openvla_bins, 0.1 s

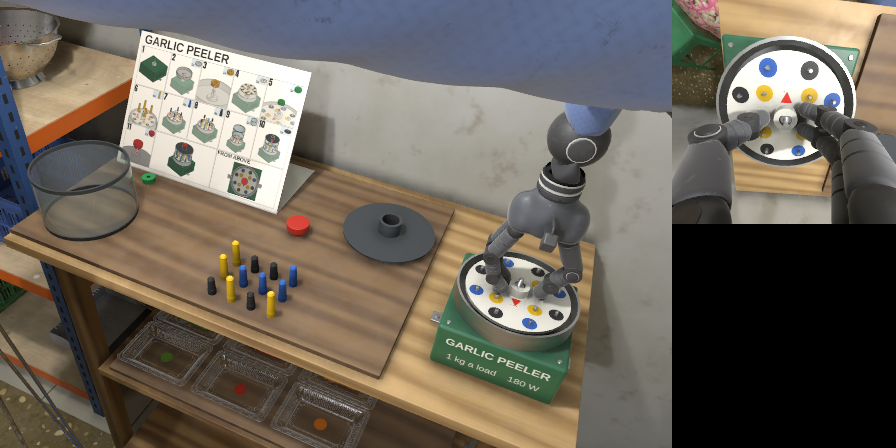R 298 93 889, -7 78 62, -93 -28 25, 36, tips 0 -30 177, 15 28 178, -15 29 178. Camera 752, 7 -78 -63

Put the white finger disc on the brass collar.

128 126 125 128 128 128 62 128 128 128 128 128 128 128 128 128
